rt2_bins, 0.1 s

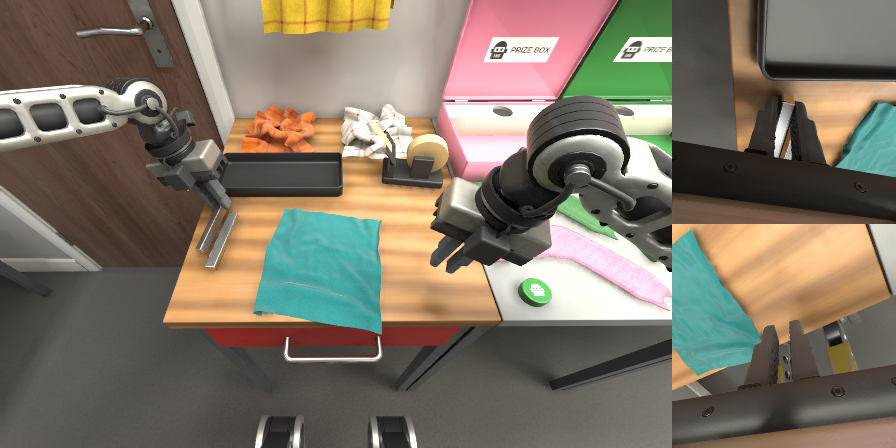R 329 -152 892, 7 20 -98, -33 -92 -21, 13. L 498 223 825, -3 -26 -97, -11 -96 26, 14. Base. Head 0 52. Camera 115 0 1248, 62 0 -79, 0 -100 0

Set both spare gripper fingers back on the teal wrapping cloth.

0 128 128 128 128 128 128 225 128 129 128 119 130 128 235 128 128 128 128 128
